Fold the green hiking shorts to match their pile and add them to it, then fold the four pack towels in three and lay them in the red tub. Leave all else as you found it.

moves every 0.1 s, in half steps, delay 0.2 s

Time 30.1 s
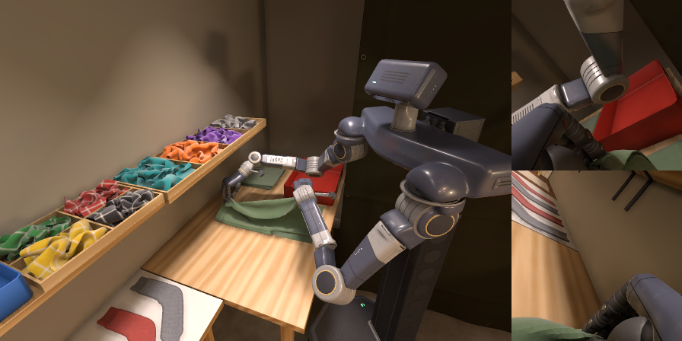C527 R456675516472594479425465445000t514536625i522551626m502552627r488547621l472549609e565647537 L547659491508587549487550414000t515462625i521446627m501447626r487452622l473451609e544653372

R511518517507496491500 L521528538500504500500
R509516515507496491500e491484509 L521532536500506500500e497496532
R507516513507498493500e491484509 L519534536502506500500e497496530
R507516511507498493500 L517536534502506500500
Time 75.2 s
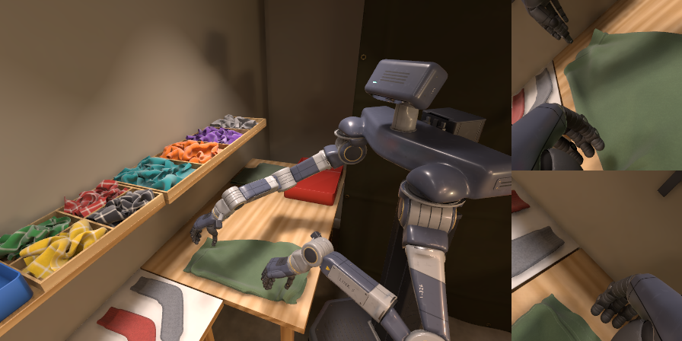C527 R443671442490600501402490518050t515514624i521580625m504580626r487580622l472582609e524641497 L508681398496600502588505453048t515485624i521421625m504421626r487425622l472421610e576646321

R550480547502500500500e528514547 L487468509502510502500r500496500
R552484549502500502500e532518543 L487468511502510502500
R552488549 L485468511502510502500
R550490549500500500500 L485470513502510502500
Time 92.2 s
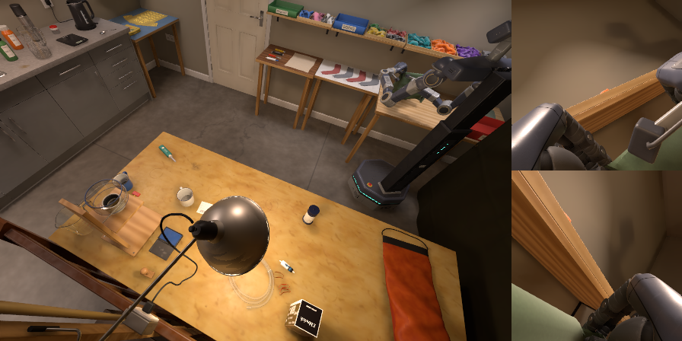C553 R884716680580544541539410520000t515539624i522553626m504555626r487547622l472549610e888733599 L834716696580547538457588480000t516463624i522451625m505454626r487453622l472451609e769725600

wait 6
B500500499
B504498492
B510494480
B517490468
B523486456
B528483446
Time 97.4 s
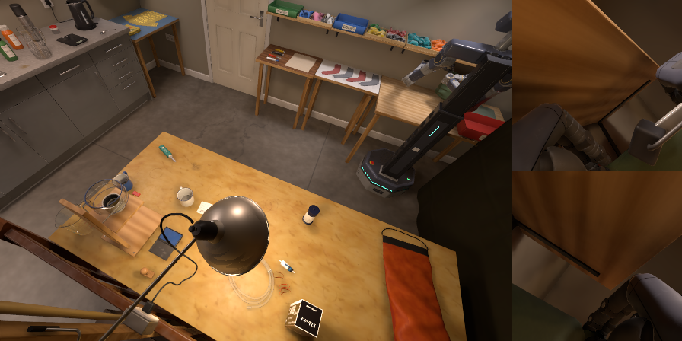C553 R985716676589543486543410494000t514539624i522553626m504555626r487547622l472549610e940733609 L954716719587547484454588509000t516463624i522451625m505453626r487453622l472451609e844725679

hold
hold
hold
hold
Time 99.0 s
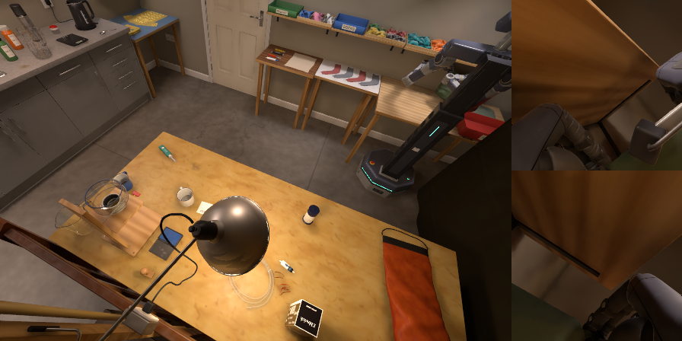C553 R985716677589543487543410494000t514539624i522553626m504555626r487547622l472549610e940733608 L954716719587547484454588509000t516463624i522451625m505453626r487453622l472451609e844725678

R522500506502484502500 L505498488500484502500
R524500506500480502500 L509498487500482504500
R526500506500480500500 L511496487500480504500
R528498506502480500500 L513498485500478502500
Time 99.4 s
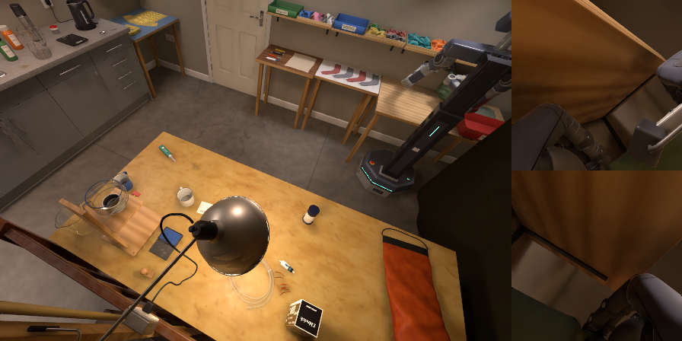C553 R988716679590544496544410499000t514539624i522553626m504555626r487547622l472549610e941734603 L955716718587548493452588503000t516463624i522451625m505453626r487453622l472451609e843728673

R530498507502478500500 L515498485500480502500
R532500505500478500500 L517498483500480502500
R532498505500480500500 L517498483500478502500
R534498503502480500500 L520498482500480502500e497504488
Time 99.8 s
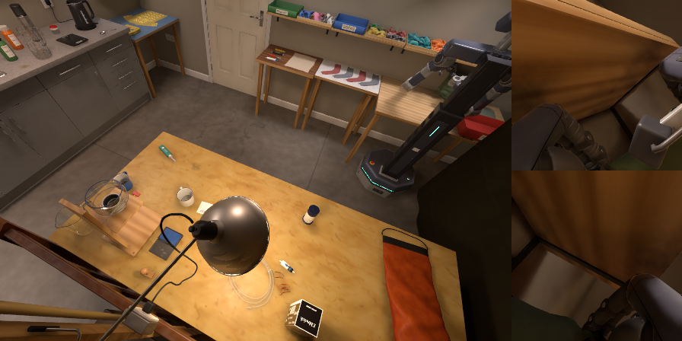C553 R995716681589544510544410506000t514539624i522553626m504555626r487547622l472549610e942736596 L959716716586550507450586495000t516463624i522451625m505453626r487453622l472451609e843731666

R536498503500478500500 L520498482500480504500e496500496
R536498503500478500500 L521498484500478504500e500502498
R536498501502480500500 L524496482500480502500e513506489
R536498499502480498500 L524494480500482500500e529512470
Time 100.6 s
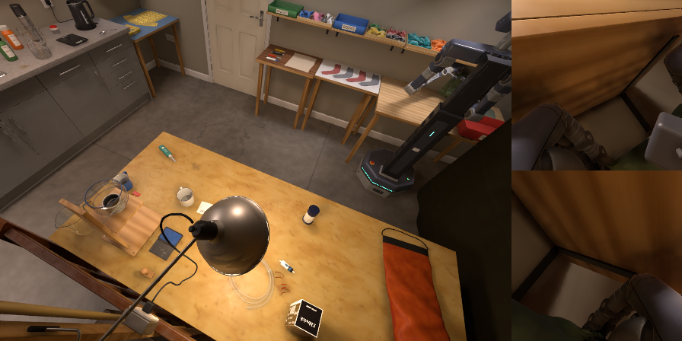C553 R999716684582545536541411519000t514539624i522553626m504555626r487547622l472549610e940736585 L968715710578554531451584479000t516463624i522451625m505453626r487453622l472451609e850735655

R530498499500486500500 L517500485500484502500
R530498499502486500500 L519500486500486502500
R530496497502484500500 L519498488500484502500e530500476
R534498497500482500500 L523498484500482502500
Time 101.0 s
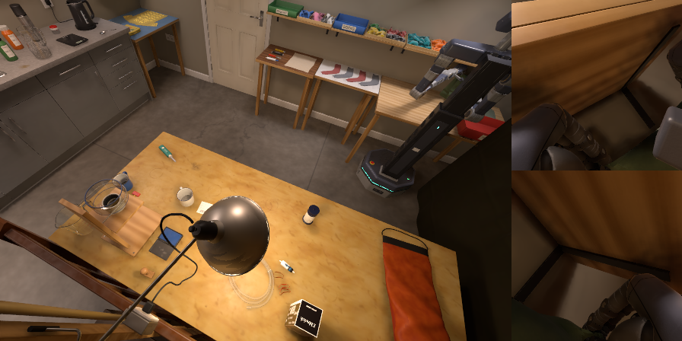C553 R999716685577545545539411524000t514539624i522553626m504555626r487547622l472549610e939736585 L973716707573555540452583473000t516462624i522451625m505453626r487453622l472451609e858735646

R538498497500482500500 L526496482500480502500
R542496498500480500500 L530496480500480504500
R544496498500480500500 L530498480500480502500
R542492498502484496500 L532496483502482500500
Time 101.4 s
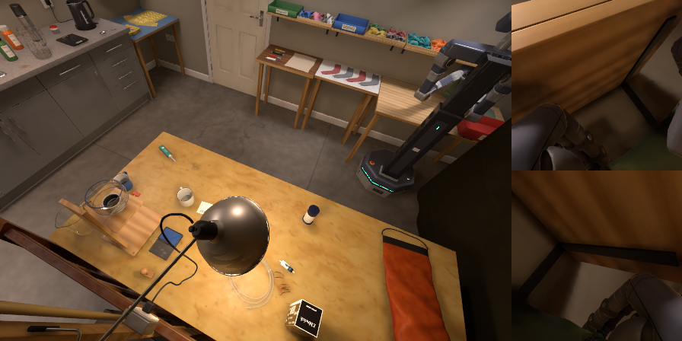C553 R999716685569546556536411529000t514540624i522553626m504555626r487547622l472549610e939736587 L978716704566557549455582466000t516462624i522450625m505453626r487453622l472451609e866734641

R536494497502488498500 L533496487504488498500
R534496497500490500500 L533496491504490496500
R543494496500490502500 L541496493504490496500
R553494492500490502500 L553496494504490496500e554476497
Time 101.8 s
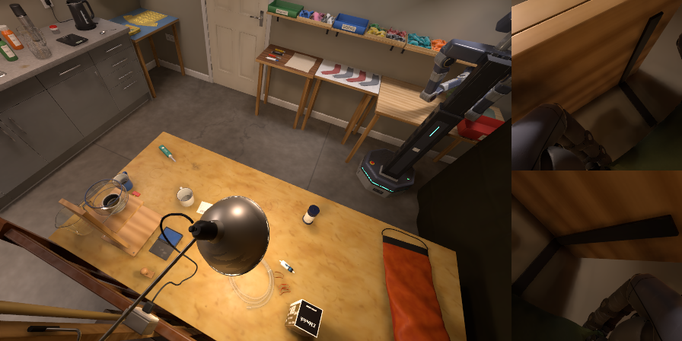C553 R999716685563545564532411532000t513542623i522553626m504555626r487547622l472549610e942736592 L986716701560556557459583462000t516462624i522450625m505453626r487453622l472451609e874732638

R557494491500490500500 L558496499504492496500e560472501
R557492489500492498500i496473486 L558494501504492496500
R557492489500492498500 L556494505504492496500
R555492489500490500500 L554494505502492496500
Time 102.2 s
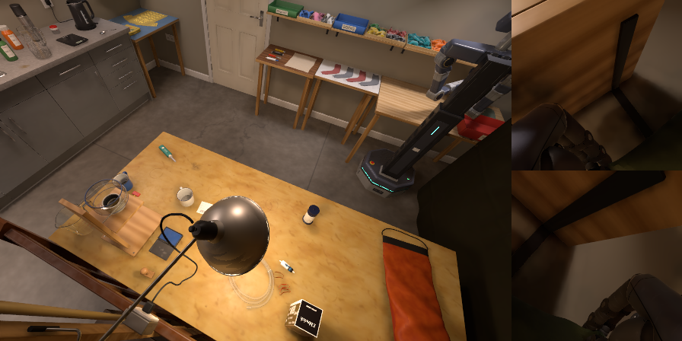C553 R999716684557546568530411535000t513542623i522553626m504555626r487547622l472549610e950735599 L999715701557553563464585462000t516462624i522450625m505453626r487453622l472451609e887726639

R553492488500492500500 L552494504502492496500
R549494488500494500500 L548494504502492498500
R539494489500494498500 L538496503502494498500
R529494490500496498500 L526496502502496498500
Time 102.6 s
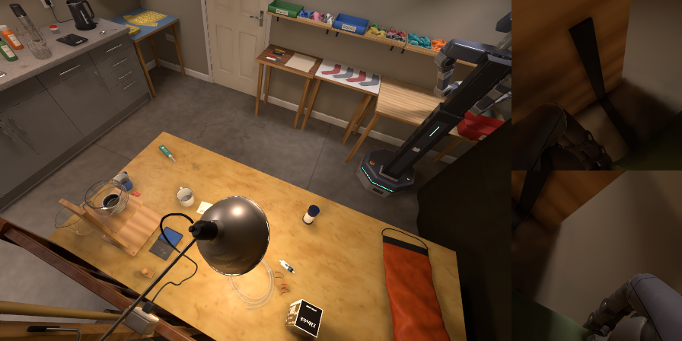C553 R999715682553546572527411537000t513542623i522553626m504555626r487547622l472549610e960731605 L999715702555550567468587461000t516462624i522450625m505453626r487453622l472451609e899717643

R515494493500498500500 L512496501
hold
hold
hold
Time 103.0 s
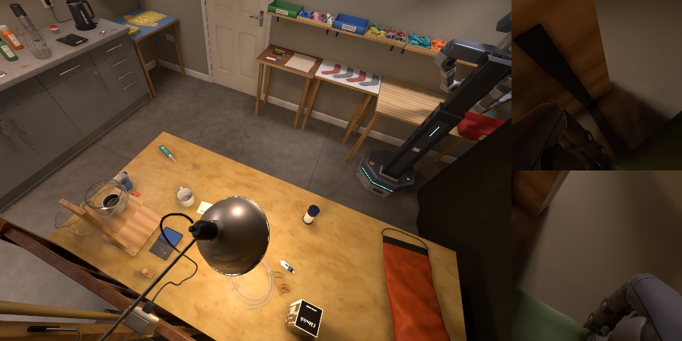C553 R999715681550546573526411537000t513542623i522553626m504555626r487547622l472549610e964730606 L999714703553549569470587462000t516462624i522450625m505453626r487453622l472451609e904712644

hold
hold
hold
hold
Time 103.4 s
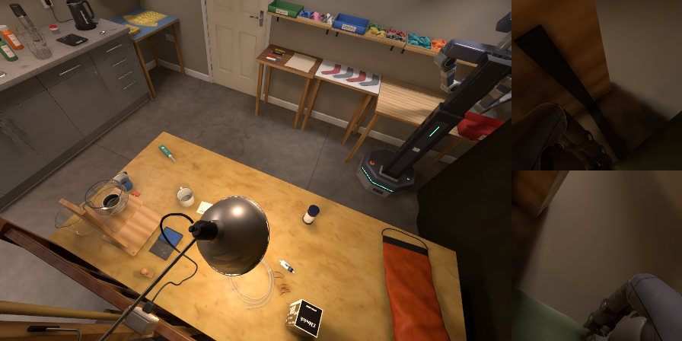C553 R999714681550546573526411537000t513542623i522553626m504555626r487547622l472549610e964730606 L999714703553549569470587461000t516462624i522451625m505453626r487453622l472451609e904713644

hold
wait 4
R495504494498500500500 L493504493
R493512487496500502500 L491512487498502502500
R490518479494500505500 L488520481494504505500
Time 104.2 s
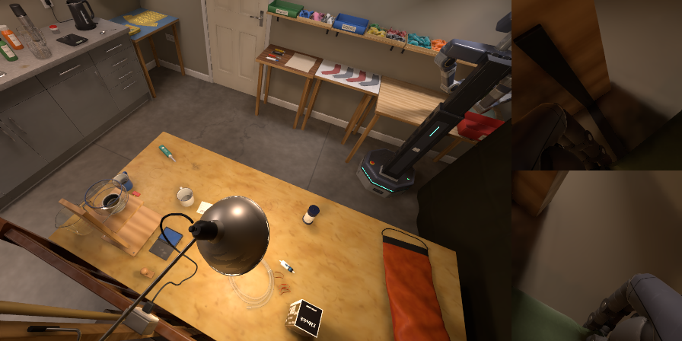C553 R999715681550546573526411538000t513542623i522553626m504555626r487547622l472549610e964730606 L999714703553549569470587461000t516462624i522450625m505453626r487453622l472451609e903713644

R486524475491500507500 L486524477494504505500
R486530471489500507500 L484530473493504507500
R487532469489500507500 L482530470491504507500
R484534471489500507500 L482532470491504507500
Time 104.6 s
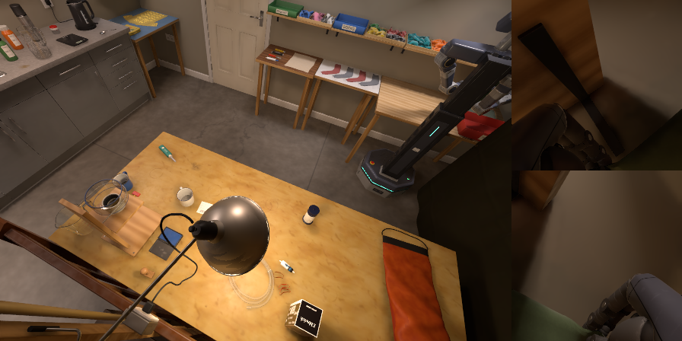C553 R999720676548552570530415542000t513542623i522553626m504555626r487547622l472549610e962731602 L999720698553554566466584459000t516462624i522450625m505453626r487453622l472451609e900717641

R484534471487500507500 L484532471491504507500
R485534469487500507500 L484532471491506507500e486512479
R485534469489498509500 L484534473491506507500
R487534469489500509500 L484532471491504507500
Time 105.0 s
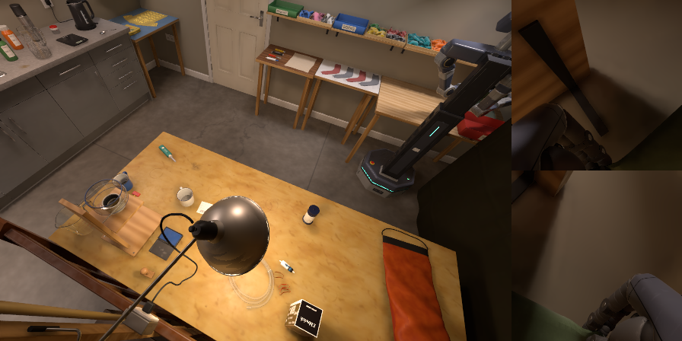C553 R999728669546560565535420550000t513542623i522553626m504555626r487547622l472549610e958733599 L999728691552561560460579454000t516462624i522451625m505453626r487453622l472451609e896720637

R487534469487500507500 L482534470491504507500
R484532471487500507500 L484532471491504507500
R484532471489500507500 L484534471491504509500
R487532469487500509500 L484532471491504511500
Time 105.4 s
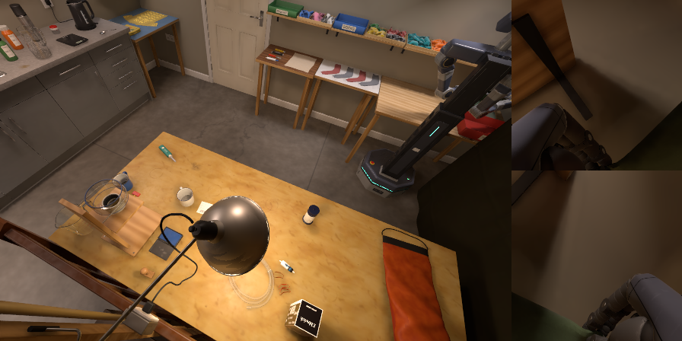C553 R999736663541569560539427557000t513542623i522553626m504555626r487547622l472549610e955734596 L999736685551568553453574451000t516462624i522450625m505453626r487453622l472451609e892723634

R487532469485500511500 L485532469489504511500
R486532471485502511500 L484532471489504511500
R486532471487502509500 L486532471489504513500
R486532471487500509500 L486532471489504513500
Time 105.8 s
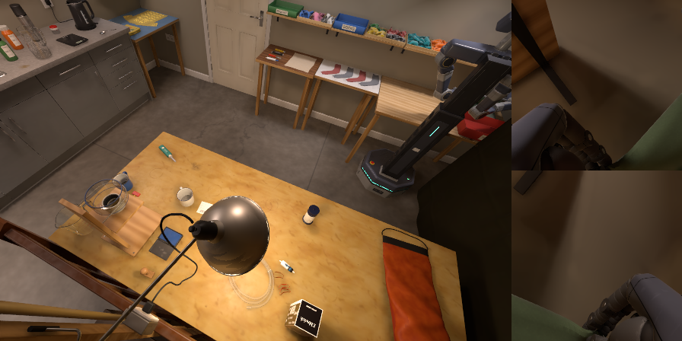C553 R999744656536577552545437563000t513542623i522553626m504555626r487547622l472549610e953735594 L999744678547575546446566447000t516462624i522450625m505453626r487453622l472451609e889724631

R486532471485500509500 L484532471489504513500
R486532471485502511500 L484532471489504513500
R488532471485502511500 L486532471489504513500e497498484
R488530471485500509500 L486532471489502513500e499496484
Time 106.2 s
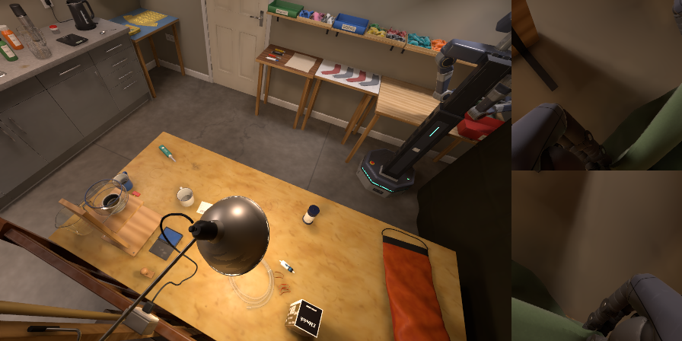C553 R999752649531585543549447569000t513542623i522553626m504555626r487547622l472549610e951735593 L999752671540583538438555444000t516462624i522450625m505453626r487453622l472451609e888725628

R488528473487500509500 L486528473489502511500e499498488
R491518483 L489516483493502507500
hold
R496498500498500500500
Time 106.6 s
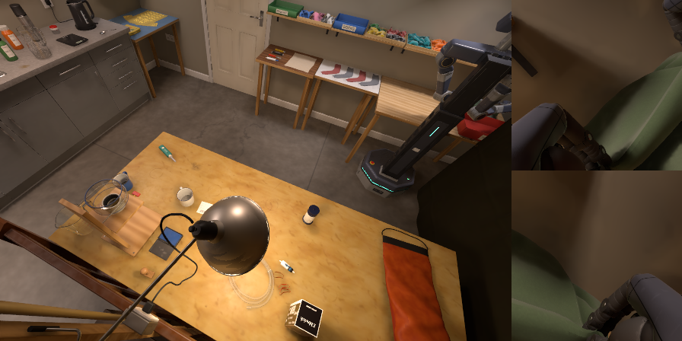C553 R999759643524591535553458573000t513542623i522553626m504555626r487547622l472549610e950735593 L999759665534589530433545441000t516462624i522450625m505453626r487453622l472451609e887724626

hold
L498498500
hold
L496498500
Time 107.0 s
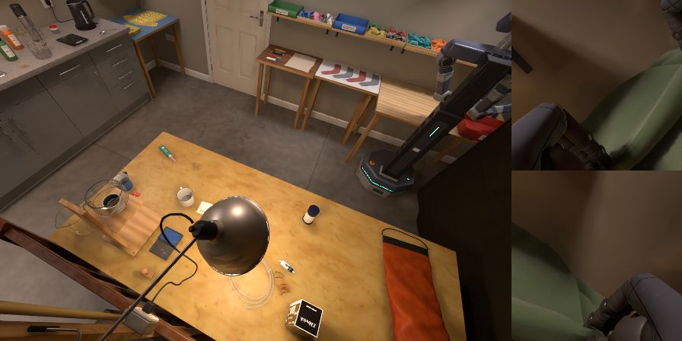C553 R999760642524591534553458574000t513542623i522553626m504555626r487547622l472549610e950735593 L999760664533590530432545441000t516462624i522450625m505453626r487453622l472451609e888724626

R497500494498500502500 L494502496498500502500
R495504490496502504500 L493506491496502504500
R493508485494502503500 L491508485496502506500
R492510481494500503500 L490512481495502508500
R490512479492500505500 L488514479493502507500
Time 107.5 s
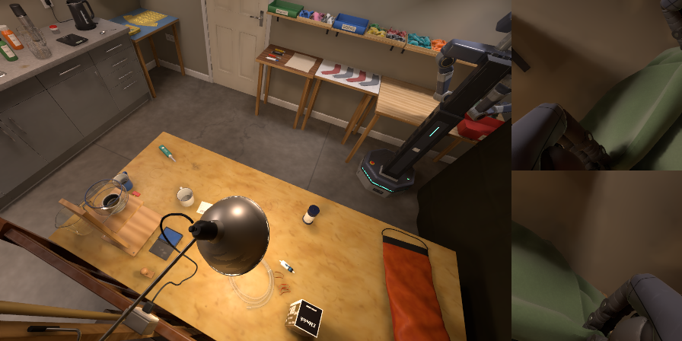C553 R999761641523592532555461574000t513542623i522553626m504555626r487547622l472549610e950735592 L999761663532591528431542441000t516462624i522450625m505453626r487453622l472451609e887724625

R488514479489500507500 L488514477491502507500
R490514479491500507500 L488514479491502509500
R490512479492500505500 L488514481493502509500
R491510483492502505500 L489510483496502506500
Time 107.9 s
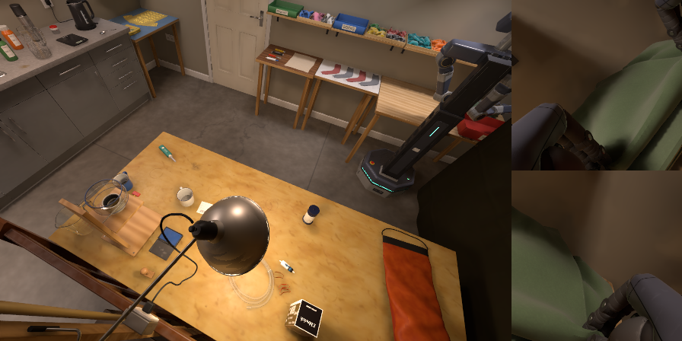C553 R999764636518595526556469576000t513542623i522553626m504555626r487547622l472549610e950736592 L999764658527594522428535440000t516462624i522450625m505453626r487453622l472451609e887724624

R493508487 L493508487496502504500
R497502494498500502500 L495506494498500504500
hold
hold
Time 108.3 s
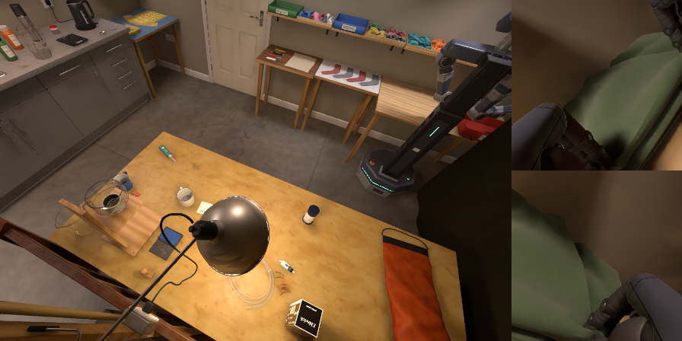C553 R999767633516596521558474577000t513542623i522553626m504555626r487547622l472549610e949736592 L997766655523595519426530440000t516462624i522450625m505453626r487453622l472451609e887724623

hold
hold
hold
hold
hold
hold
hold
hold
hold
hold
R498500498
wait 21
R496500496498500502500 L494504498498500502500
R497504494496500502500 L492506495496500504500
R495506492494500503500 L493508491493500507500
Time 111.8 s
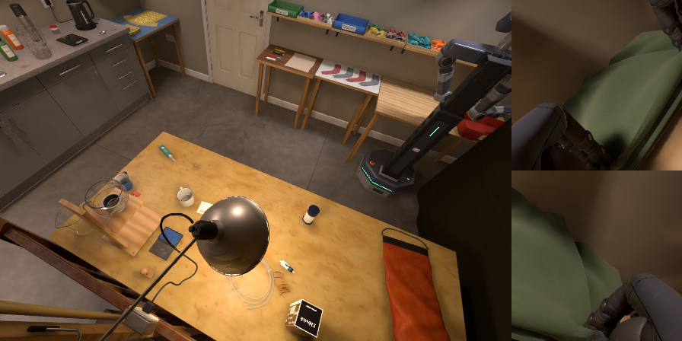C553 R999767633515597521558474577000t513542623i522553626m504555626r487547622l472549610e950736592 L997766655522596519426529440000t516462624i522450625m505453626r487453622l472451609e887724623

R493506491492500505500 L491510489493500509500
R495506492492500505500 L491510491493500507500
R495504492494500503500 L493512491496500506500
hold
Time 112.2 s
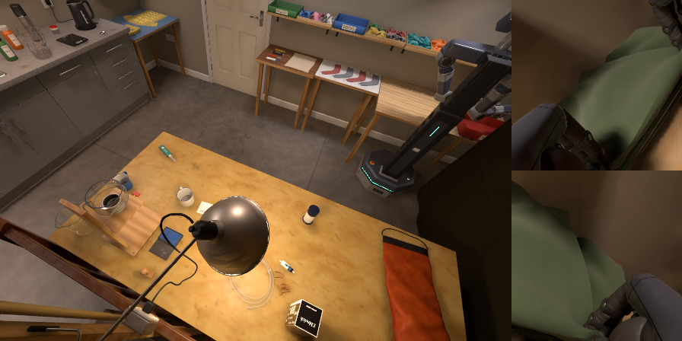C553 R999768631512598516559480578000t513542623i522553626m504556626r487547622l472549610e950735592 L997767653518597515425524439000t516462624i522450625m505453626r487453622l472451609e888723622

hold
R498502498500500502500
hold
hold
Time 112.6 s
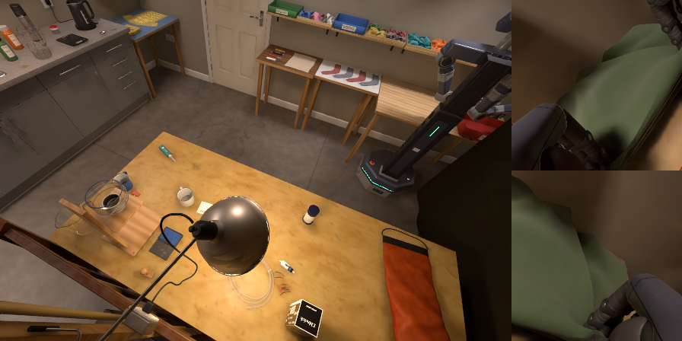C553 R999768631511598514559482579000t513542623i522553626m504556626r487547622l472549610e951735592 L996767653517597514424522438000t516462624i522450625m505452626r487453622l472451609e889723622

R498502500t508538478 L494508499t505459477m501513492
R500500502t506526487i497483492m500493495r500506500l499506501 L496506502t503470485i498515492m500504495r500494501l499494501
R502498502t503501498i499503498m500506498r500514501l498513501 L498506502t500495497i499493500m500489499r500486501l498487501
R502498502t503482501i501516499m500513499r499521500l499525500 L498504504t499515501i500482500m500480501r499478500l499480501
R502496504t505479502i503517500m501514500r501515500l500519499 L499500506t500519501i501481500m500484500r501483499l501481499
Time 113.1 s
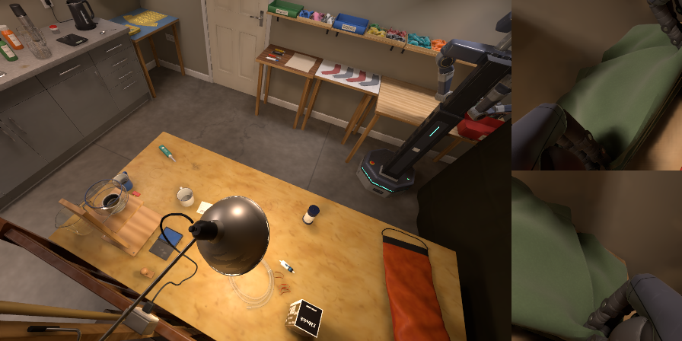C553 R999768631510598514559482579000t511542623i518555626m503557626r487550622l472552610e951735592 L997767653517598514424522439000t515461624i520448626m504451625r487450622l472448610e889723622

R501494506t502479501i502516499m500511500r501509499l502510499 L501496506t500520501i501482499m500482500r501490499l502489499
R501494506t500492500i501506499m500504500r501506499l501503499 L502494504t500507500i500491499m500486499r501494500l501494499
R500494504t500499500i500501500 L502494502t500501500i500499499m500493500r500497500
R500494502i500498500 L502494502i500502500m500501500
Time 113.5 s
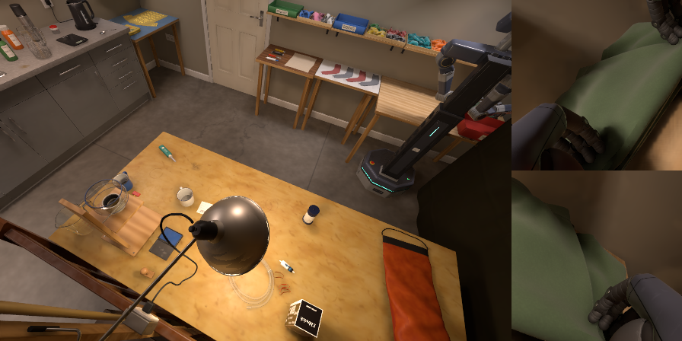C553 R999768632510598514559483579036t516521624i521573625m504572625r488569622l472573610e952735593 L997768654516598514424521438035t515479624i521427625m504429625r488431622l472428610e890722623

R500492502t500502500 L500492502500500500500t500499500m500504501
R498486502t500506499i500499500m500499500r500495500l500496500 L498484500i500501501
R496478500t500511498i500497500m500498500 L496472500t500492499i500502500m500499500r500502500l500503500
R492470495t501514497i499495499m500497499 L492460497t501482496i500507499m500502499r500503500
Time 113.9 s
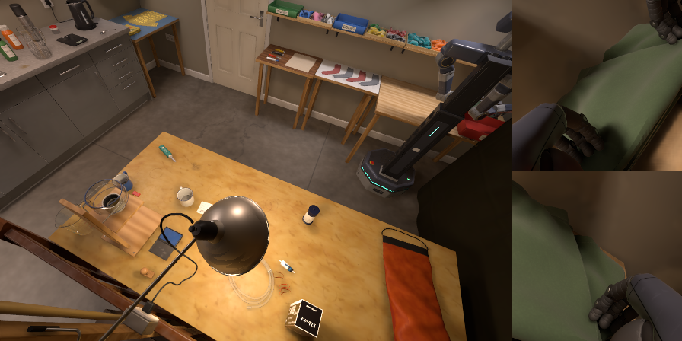C553 R999766632510598514559483579035t515522624i521571625m504572625r488572621l472574609e953735593 L998766654516598514424521438035t515478624i521428625m504427625r488428622l472426609e890722623

R493462493t500496501i500501500m500501500r500503500l500503500 L488450495t500501500i500501500m500501500r500499500l501500500
R494456496 L482442495500500498500i500498500
R496452498502500498500t499490502i500503501m500502501 L478440496502502496500i500496501l500498500e485504487
R496450498504504496500 L470444495504504494500
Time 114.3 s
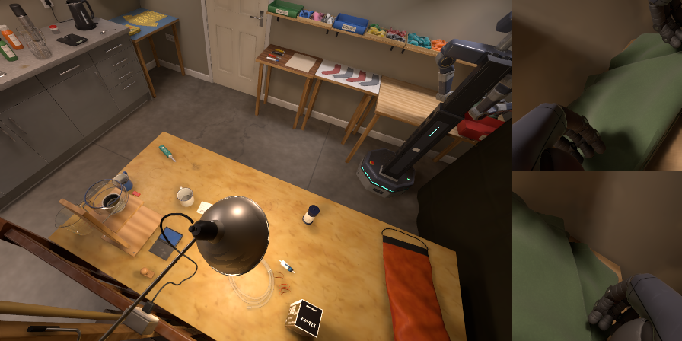C553 R999759632510598514559483579026t516529623i521570625m504570625r488569621l472572609e954735593 L996757654516598514424521438025t515470623i521431625m504428625r488429622l473427609e889722621

R496450498504506496500 L462448497504502494500
R498452500504506494500 L456450498504502494500
R500452498506506495500 L452454498504502494500
R500452498506508495500 L450460498504502494500
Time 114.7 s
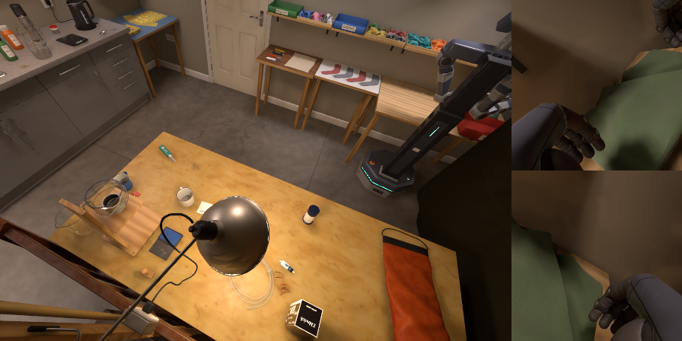C553 R999749631513598516561479576034t515522624i521571625m504572625r488571621l472574609e955735594 L989744653521596516424526440034t515477624i521428626m504428625r488428622l472426609e882726620

R502452498506508495500 L448464500504502494500
R504456500506506497500 L448468500504504496500
R504460500506506497500 L450474500504502496500
R504466498504504496500 L458480500e472514522
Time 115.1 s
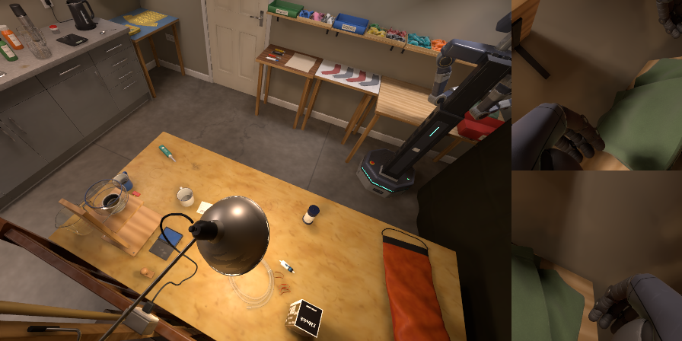C553 R999738631518596520564473572034t515522624i521571625m504572625r488571621l472574609e956734595 L979736653526595519424532443034t515477624i521428626m504428625r488428622l472426609e873730622

R502476498502502496500 L470486499502502498500
R500488500 L484494501
R498494500
hold
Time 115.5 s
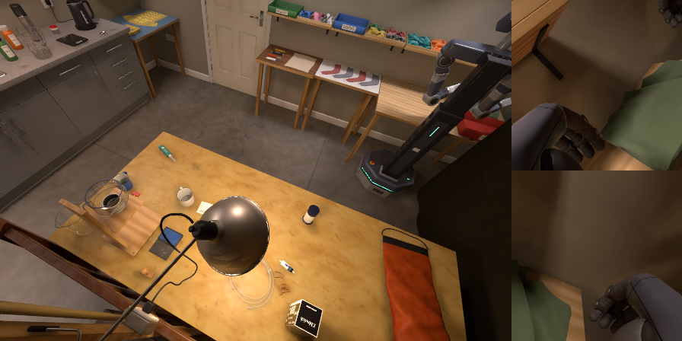C553 R999732632521595523566469569034t515522624i521571625m504572625r488571621l472574609e958734595 L971732653528594521424535445034t515477624i521428626m504428625r488428622l472426609e868732625

hold
hold
Le503502512
L496498500e504504524
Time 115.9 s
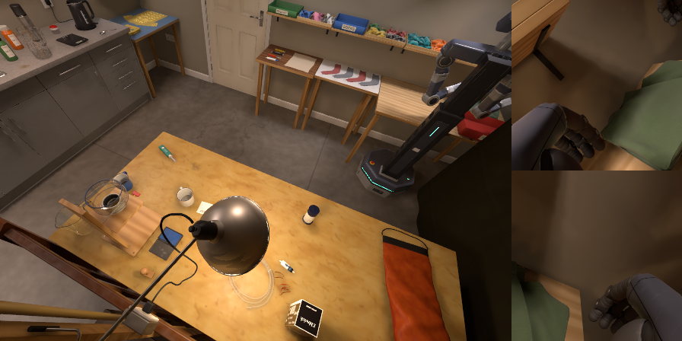C553 R999732632521595523566469569034t515522624i521571625m504572625r488571621l472574609e958734595 L971732653528594521424535445034t515477624i521428626m504428625r488428622l472426609e868732625

Le504504528
Le504502526
Le504502526
Le504500526
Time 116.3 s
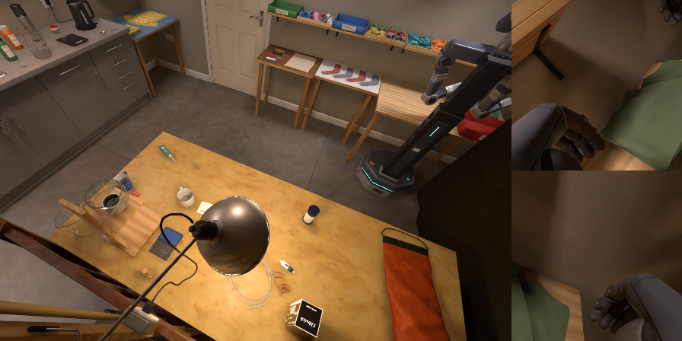C553 R999732632521595523566469569034t515522624i521571625m504572625r488571621l472574609e958734595 L971732653528594521424535445034t515477624i521428626m504428625r488428622l472426609e869733631

Le504500526
Le504500524
L494500505500502498500
L487500511502506494500
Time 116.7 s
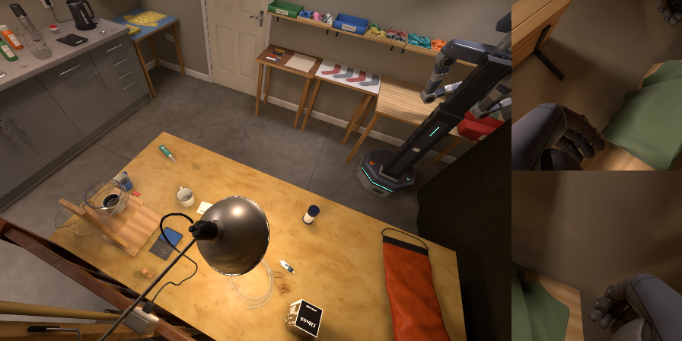C553 R999732632521595523565469569034t515522624i521571625m504572625r488571621l472574609e958734595 L971732653528594521424535445034t515477624i521428626m504428625r488428622l472426609e869734637

L481502516503512490500
L474504524505516488500
L471506532507516487500
L471508536507518485500
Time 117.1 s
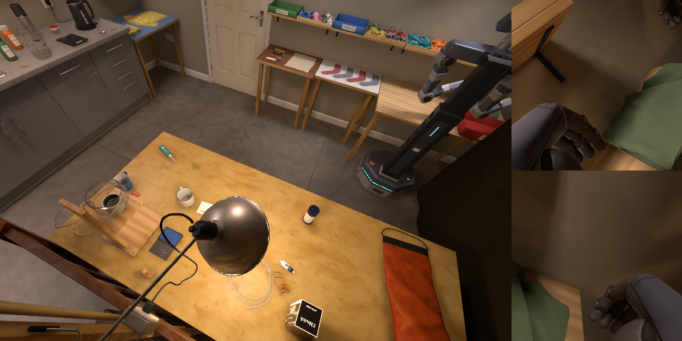C553 R999732631521595523566469569034t515522624i521571625m504572625r488571621l472574609e958734595 L968732656534592520423539450034t515477624i521428626m504428625r488428622l472426609e861735639

L471510536507520485500
L471512536505520484500
L471514538505518484500
L471514540507518485500
